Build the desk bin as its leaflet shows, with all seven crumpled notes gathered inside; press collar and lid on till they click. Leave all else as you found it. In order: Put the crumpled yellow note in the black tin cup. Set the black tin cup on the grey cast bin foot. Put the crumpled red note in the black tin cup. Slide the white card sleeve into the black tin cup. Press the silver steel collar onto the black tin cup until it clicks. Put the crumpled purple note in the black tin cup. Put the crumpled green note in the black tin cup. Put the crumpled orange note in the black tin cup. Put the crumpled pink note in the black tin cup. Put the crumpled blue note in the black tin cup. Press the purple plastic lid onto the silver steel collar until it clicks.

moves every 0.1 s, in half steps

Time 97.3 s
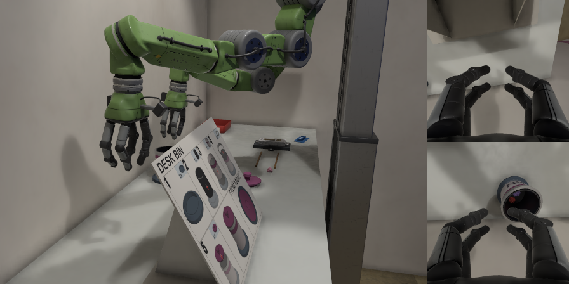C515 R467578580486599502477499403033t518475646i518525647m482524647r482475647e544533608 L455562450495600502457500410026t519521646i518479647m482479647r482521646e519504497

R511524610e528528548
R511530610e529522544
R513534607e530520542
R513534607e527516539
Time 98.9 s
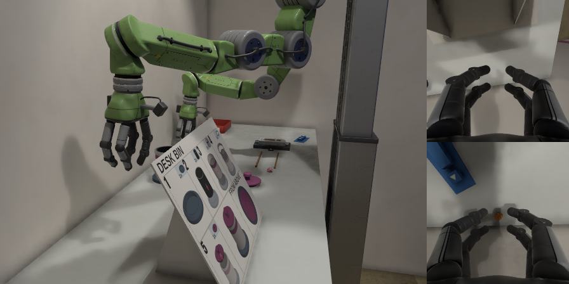C515 R473601655487599503477499403033t518475646i518525647m482525647r482475647e556542634 L455562450495600502457500410026t519521646i518479647m482479647r482521646e519504497

hold
hold
hold
R502520501500500496500
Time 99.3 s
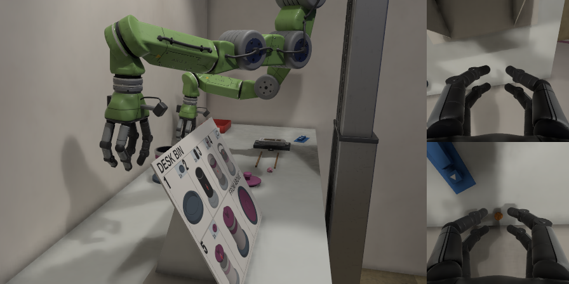C515 R473601655487599503477500403033t518475646i518525647m482525647r482475647e556542634 L455562450495600502457500410026t519521646i518479647m482479647r482521646e519504497

R503540499499500493500
R503548499499500493500
R503540499
R503524499
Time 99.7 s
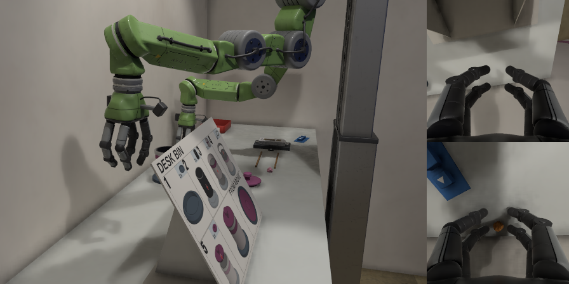C515 R473610655491600502477500403033t518475646i518525647m482525647r482475647e554541634 L455562450495600502457500410026t519521646i518479647m482479647r482521646e519504497

R504508502
hold
Rt500502500i500497500m500497500r500503500
Rt500504500i500495500m500494500r500505500
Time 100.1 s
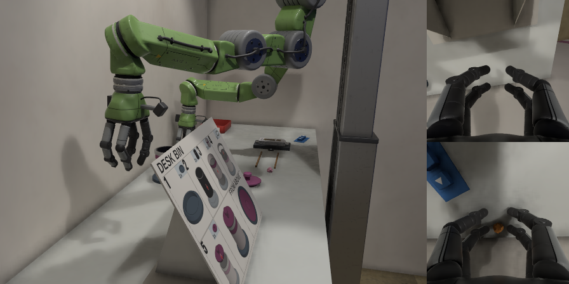C515 R473610655491600502477500403031t518477646i518523647m482523647r482477647e554541634 L455562450495600502457500410026t519521646i518479647m482479647r482521646e519504497

Ri500495500r500505500
Rt500504500i500495500m500494500r500505500
Rt500504501i500495500m500494500r500505500
Rt500504500i500495500m500494500r500505500
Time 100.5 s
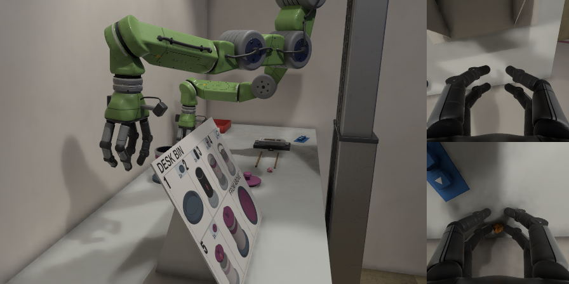C515 R473610655491600502477500403020t518482647i518518646m482517647r482482647e554541634 L455562450495600502457500410026t519521646i518479647m482479647r482521646e519504497

Rt500505500i500495500m500497500r500505500
Rt500505500i500495500m500500499r500500499
Rt500505500i500495500r500500499
Rt500501500i500499500m500496499r500503499
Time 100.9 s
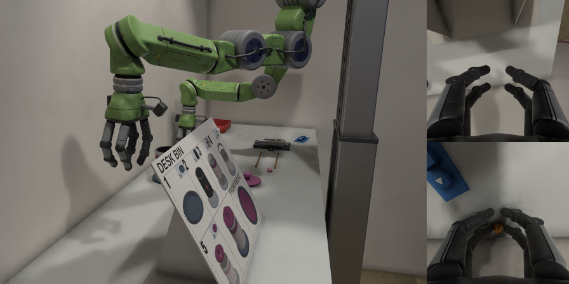C515 R473610655491600502477500403008t518488647i518512646m482517647r482482647e554541634 L455562450495600502457500410026t519521646i518479647m482479647r482521646e519504497

Rt500503499i500495498m500490498r500509498
Rt500506497i500490495m500485495r500515495
Rt500508496i500488494m500483493r500518493
Rm500483493
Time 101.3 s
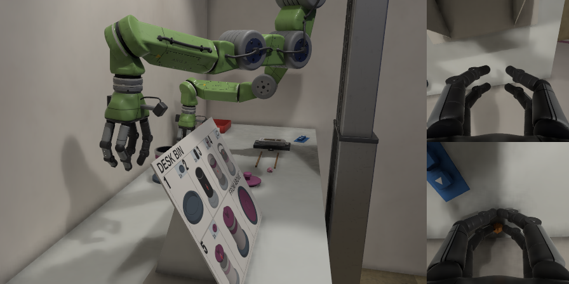C515 R473610655491600503477500403000t518493644i518505643m482515647r482484647e554541634 L455562450495600502457500410026t519521646i518479647m482479647r482521646e519504497

Ri500495498
Ri500495498
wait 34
R502476494
R502454486
R499452470
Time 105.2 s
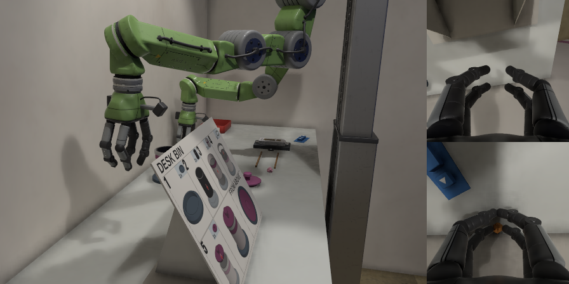C515 R473606653490600503477500403000t518493644i518505643m482515647r482484647e554541634 L455562450495600502457500410026t519521646i518479647m482479647r482521646e519504497

R500476474
hold
hold
hold
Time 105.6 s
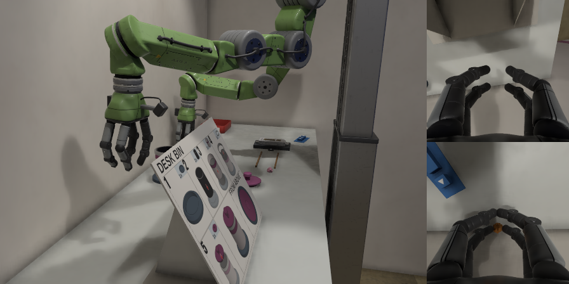C515 R473603650491600503477500403000t518493644i518505643m482515647r482484647e554541633 L455562450495600502457500410026t519521646i518479647m482479647r482521646e519504497

hold
hold
hold
hold
hold
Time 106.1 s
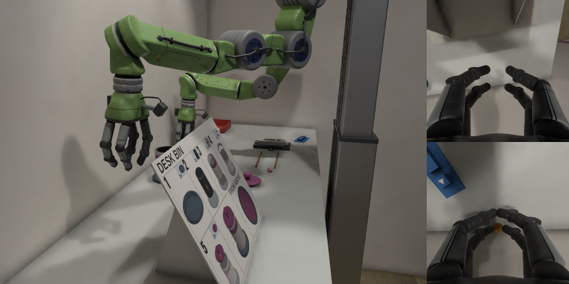C515 R473603650491600503477500403000t518493644i518505643m482515647r482484647e554541633 L455562450495600502457500410026t519521646i518479647m482479647r482521646e519504497

hold
hold
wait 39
R500488478
R497478454
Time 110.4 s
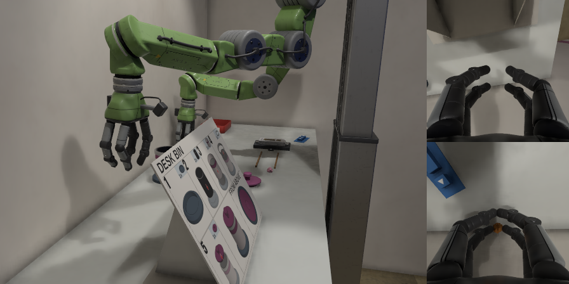C515 R473603650491600503477500403000t518493644i518505643m482515647r482484647e555541632 L455562450495600502457500410026t519521646i518479647m482479647r482521646e519504497

R496466429
R494460413
R493456405
R492454402
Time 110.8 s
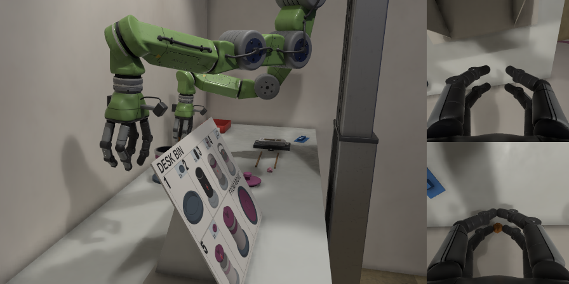C515 R472596634490600503477501403000t518493644i518505643m482515647r482484647e554541628 L455562450495600502457500410026t519521646i518479647m482479647r482521646e519504497

R492456402
R492456402
R492458402
R491460399
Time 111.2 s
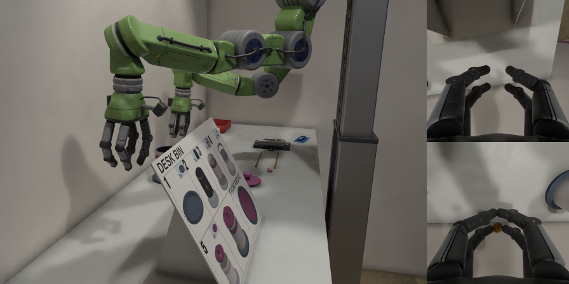C515 R469586611490599503477501403000t518493644i518505643m482515647r482484647e550538621 L455562450495600502457500410026t519521646i518479647m482479647r482521646e519504497

R492464397
R493470396
R493478396
R493484396
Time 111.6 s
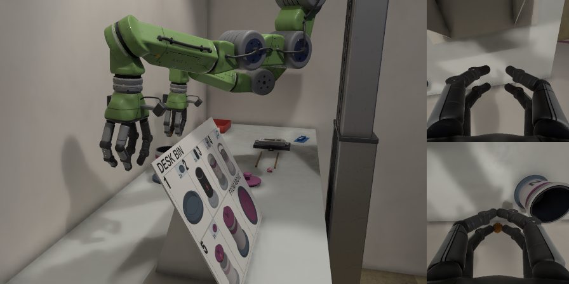C515 R467580589491600503477501403000t518493644i518505643m482515647r482484647e544534613 L455562450495600502457500410026t519521646i518479647m482479647r482521646e519504497

R493492396
R493498400497500501500
R494512418
R495526442
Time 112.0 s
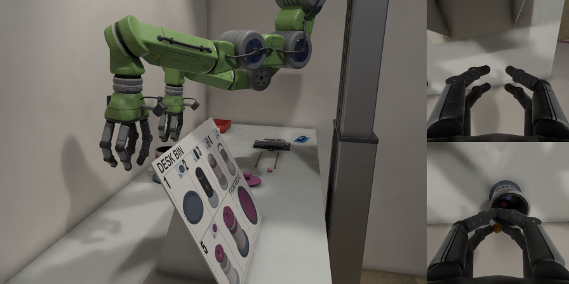C515 R466579570491600503477501403000t518493644i518505643m482515647r482484647e539529603 L455562450495600502457500410026t519521646i518479647m482479647r482521646e519504497

R500536468
R502536490t500503499m500484493r500516494
R504524502t500499500i500500499m500489496r500511496
R503508503t500492501i500509502m500498498r500502498
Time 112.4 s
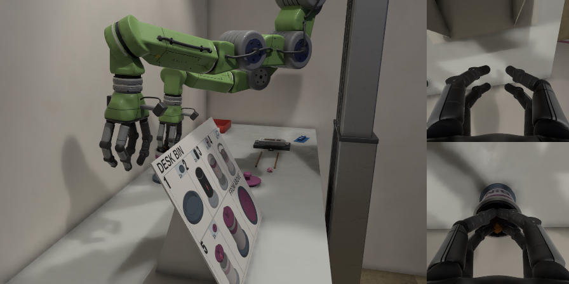C515 R465586564491600503477501403000t518492644i518505643m482515647r482484647e538529601 L455562450495600502457500410026t519521646i518479647m482479647r482521646e519504497

Rt500488503i500515504m500505500r500496500
Rt500489502i500514504m500506500r500495500
Rm500506500r500495500
Rm500503500r500498500
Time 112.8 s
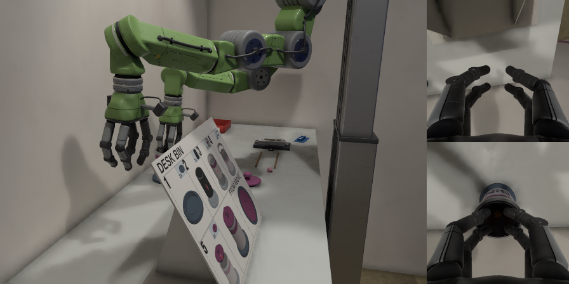C515 R465587564491600502477500403023t518480646i518519646m482521647r482479646e538529601 L455562450495600502457500410026t519521646i518479647m482479647r482521646e519504497

Ri500503500
Ri500503500m500499500
Ri500503500
Ri500503501
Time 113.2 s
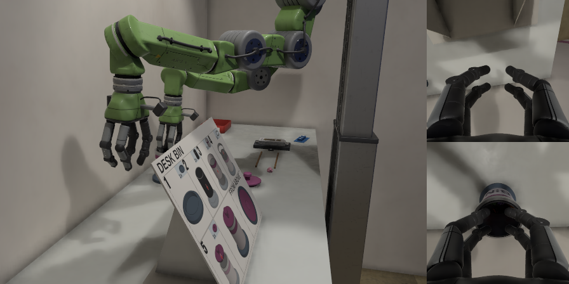C515 R465587564491600502477500403025t518479646i518520646m482521647r482479646e538529601 L455562450495600502457500410026t519521646i518479647m482479647r482521646e519504497

Ri500503501
hold
hold
R507474503499500497500i500503501
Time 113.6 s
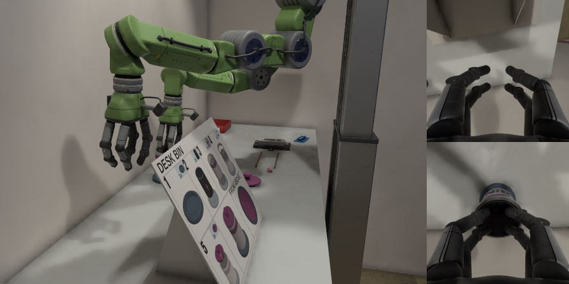C515 R465587564491600502477500403025t518479646i518521646m482521647r482479646e538529601 L455562450495600502457500410026t519521646i518479647m482479647r482521646e519504497

R517452505498500495500
R547446511497500490500i500501500
R581458518497500486500t500497500i500502499m500503500r500497500
R603482522498500484500t500496500m500504500
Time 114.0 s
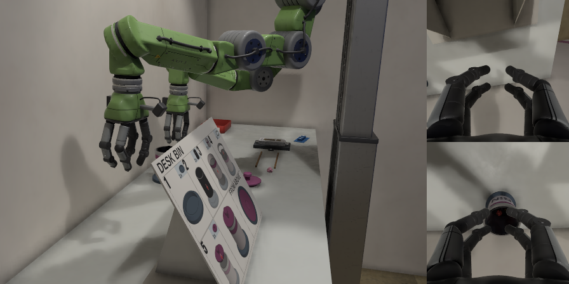C515 R474578566496600500477499403028t518478646i518523647m482521647r482478646e543531603 L455562450495600502457500410026t519521646i518479647m482479647r482521646e519504497

R609504523496500483500m500503500
R611522524496500483500
R609530523498500484500
R607532524499500482500
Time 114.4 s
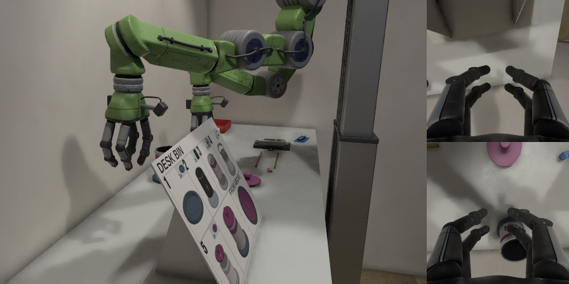C515 R497581571506600498477499403033t518475646i518525646m482524647r482476646e557538611 L455562450495600502457500410026t519521646i518479647m482479647r482521646e519504497

R608532522497500481500
R609532523496500483500
R611532524498500484500e572510540 Le498502499
R611532524498500484500
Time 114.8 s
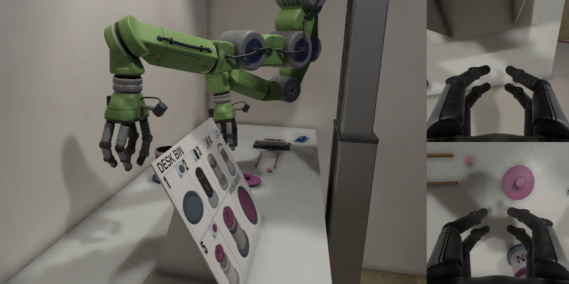C515 R519587575517598496477500403033t518475646i518525646m482524647r482476646e571542619 L455562450495600502457500410026t519521646i518479647m482479647r482521646e519504497

R608532522496500483500
R607534524496500483500
R605532523496500483500
R605532523496500483500
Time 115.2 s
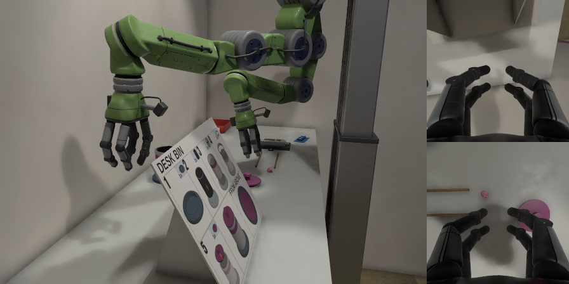C515 R538593579527596493477500403033t518475646i518525646m482524647r482476646e586544628 L455562450495600502457500410026t519521646i518479647m482479647r482521646e519504497

R598530520497500486500
R578522516498500488500
R556514512497500492500
R529508508498500495500
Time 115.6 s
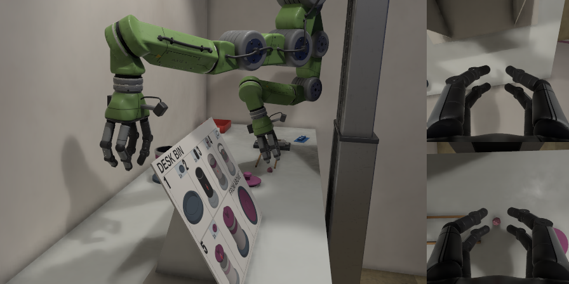C515 R557599583535593491477500403033t518475646i518525646m482524647r482476646e595544636 L455562450495600502457500410026t519521646i518479647m482479647r482521646e518504497

hold
hold
hold
hold
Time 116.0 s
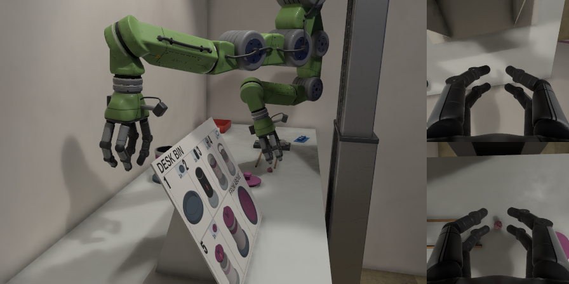C515 R558599583537593491477500403033t518475646i518525646m482524647r482476646e596543637 L455562450495600502457500410026t519521646i518479647m482479647r482521646e518504497

hold
hold
hold
R501522503
R499542502
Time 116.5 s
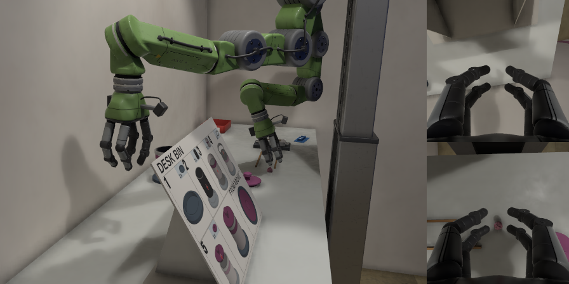C515 R558602584537593491477500403033t518475646i518525646m482524647r482476646e596544637 L455562450495600502457500410026t519521646i518479647m482479647r482521646e519504497

R499546502
R501538503
R503524503
hold
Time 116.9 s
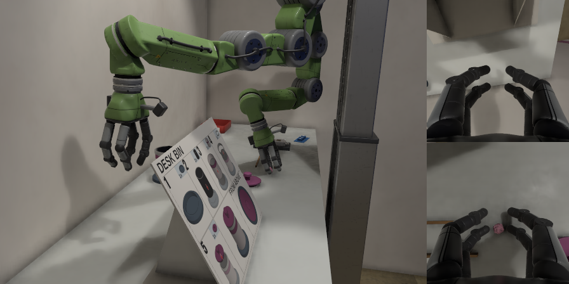C515 R558609584537592491477500403033t518475646i518525646m482524646r482476646e596544636 L455562450495600502457500410026t519521646i518479647m482479647r482521646e519504497

hold
Rt500502500i500498500m500497500r500502500
Rt500508500i500492500m500492500r500508500
Rt500511500i500489500m500488500r500512500
Rt500511500i500489500m500490500r500511500
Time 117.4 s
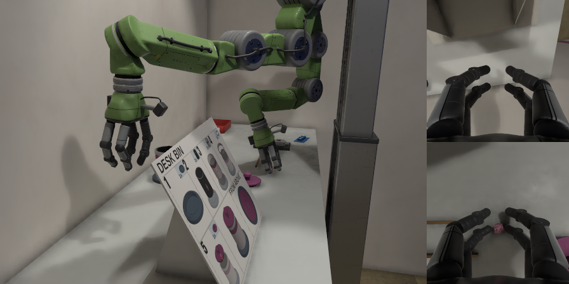C515 R558609584537593491477500403024t518480646i518520646m482519647r482480647e596544636 L455562450495600502457500410026t519521646i518479647m482479647r482521646e518504497

Rt500502499i500496499m500496498r500504498
Rt500502498i500495497m500491496r500508496
Rt500505496i500491495m500486493r500514493
Rm500486494
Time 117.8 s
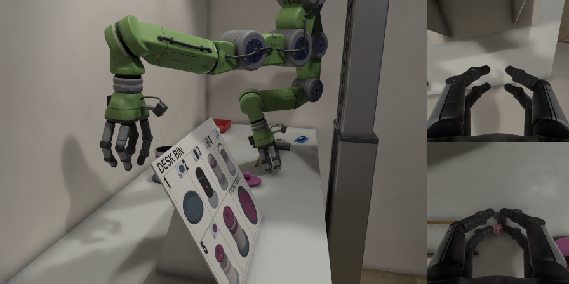C515 R558609584537593491477500403005t518488644i518510644m482516646r482484646e596544636 L455562450495600502457500410026t519521646i518479647m482479647r482521646e518504497

Rt500503499
hold
Ri500499500
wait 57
R498474499501504503500
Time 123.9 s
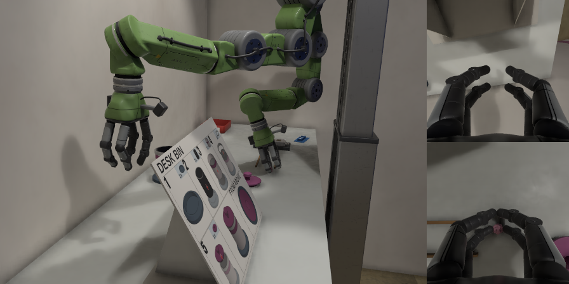C515 R558608584537593491477500403000t518491643i518506642m482516646r482484646e596544636 L455562450495600502457500410026t519521646i518479647m482479647r482521646e519504497

R490448498501508503500
R462438493503514503500
R430444487504520506500
R406452481504522506500
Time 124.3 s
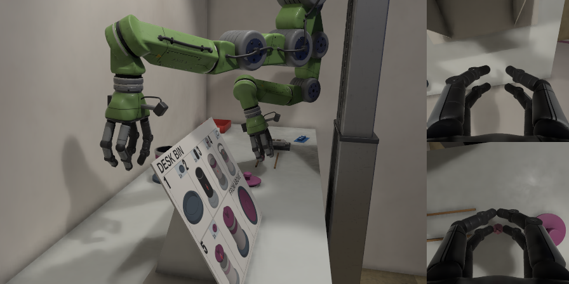C515 R550598582533594489468501405000t518491643i518506642m482516646r482484646e592544633 L455561450495600502457500410026t519521646i518479647m482479647r482521646e518504497

R396462479505522504500
R392466478504522506500
R394466479504522506500
R398464480504522506500r500513495
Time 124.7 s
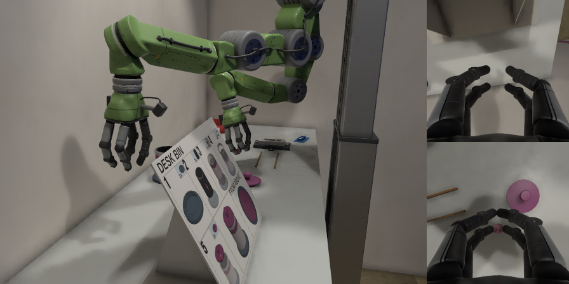C515 R528591577528595487453502412000t518491643i518506642m482516646r482484646e577543623 L455562450495600502457500410026t519521646i518479647m482479647r482521646e519504497

R398464480503522508500
R395464481503522508500
R395464481503520508500
R396462479503520508500
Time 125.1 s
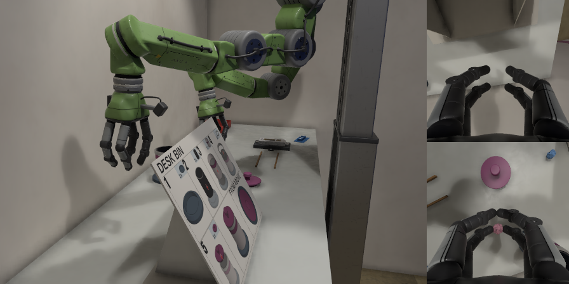C515 R506583573522597486440502420000t518491643i518506642m482516646r482484646e559539615 L455562450495600502457499410026t519521646i518479647m482479647r482521646e519504497

R398464480503522508500
R396464479503522508500
R396468479503522508500
R396482479503522508500
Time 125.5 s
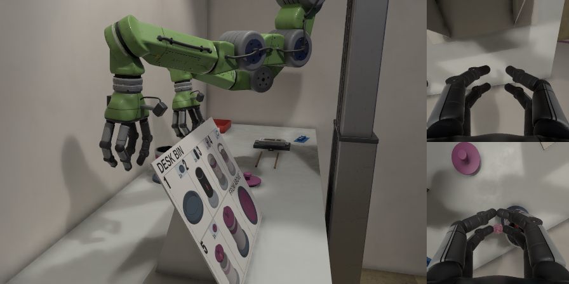C515 R481576567515598486427502432000t518491643i518506642m482516646r482484646e542532608 L455562450495600502457500410026t519521646i518479647m482479647r482521646e519504497

R400498481503522508500
R422520485501516507500
R448536490500512506500
R476546495
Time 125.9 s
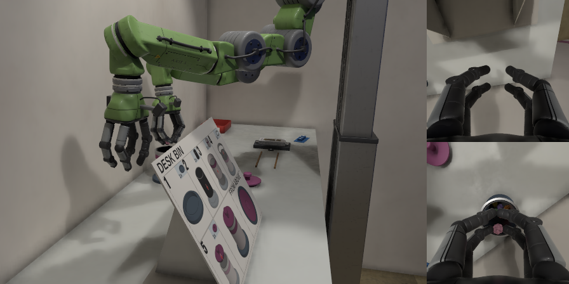C515 R465581564512598486420501440000t518491643i518506642m482516646r482484646e530523604 L455562450495600502457500410026t519521646i518479647m482479647r482521646e519504497

R494540500m500487495
R504526502t500498501i500503501m500491497r500509497
R504510502t500492502i500510503m500499499r500502499
Rt500489503i500514504m500504500r500496500
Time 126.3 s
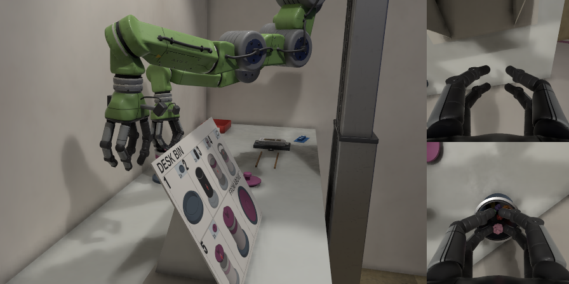C515 R465586564511598486420500440009t518486645i518511644m482517646r482483646e529523603 L455562450495600502457500410026t519521646i518479647m482479647r482521646e519504497

Ri500512503m500505500
Ri500507502m500504501r500496501
Rr500498501
Rm500501500
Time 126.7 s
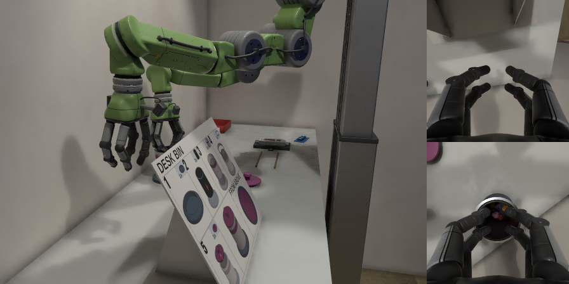C515 R465586564510598486420500440024t518480646i518520647m482521647r482479647e529523603 L455562450495600502457500410026t519521646i518479647m482479647r482521646e519504497

hold
hold
hold
hold
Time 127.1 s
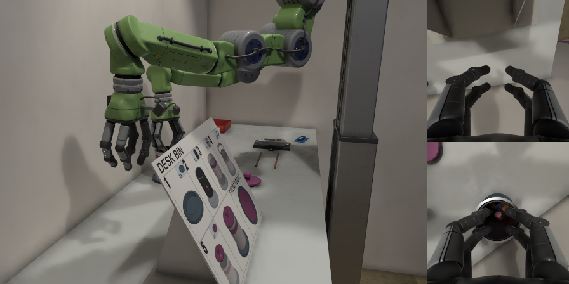C515 R465586564510598486420500440025t518480646i518520647m482521646r482479647e530523603 L455562450495600502457500410026t519521646i518479647m482479647r482521646e519504497

hold
R504482502502494501500
R504468500501486503500
R511464494498474504500
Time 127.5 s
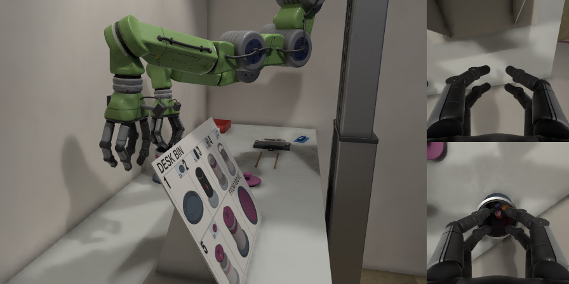C515 R465582563510599487424499435025t518480646i518521647m482521646r482479647e529523603 L455562450495600502457500410026t519521646i518479647m482479647r482521646e519504497

R520472489498466504500t500497500i500503500m500502500r500498500
R529478482500462504500t500496500i500504500m500503500r500497500
R534486475500462504500
R540496471500460504500
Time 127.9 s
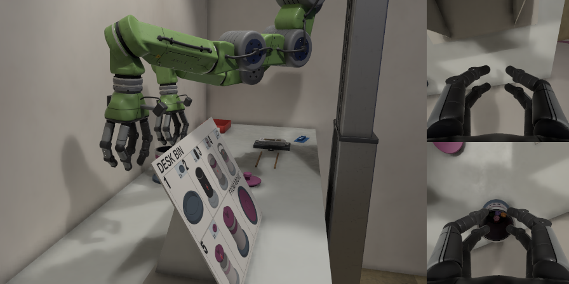C515 R470579559510599489444496417032t518476647i518524647m482524646r482476647e532524601 L455562450495600502457500410026t519521646i518479647m482479647r482521646e519504497

R541498469500460506500
R543504468500460506500
R543506468498462504500
R541508467498462504500
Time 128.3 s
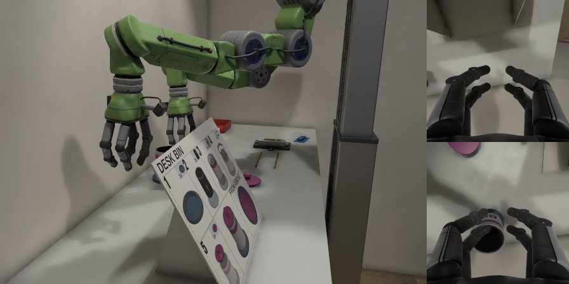C515 R478579553509599491467495406032t518476647i518524647m482524646r482476647e538527599 L455562450495600502457500410026t519521646i518479647m482479647r482521646e519504497

R541512469500462504500
R540514471500460504500
R542516472498460504500
R542518470498460506500
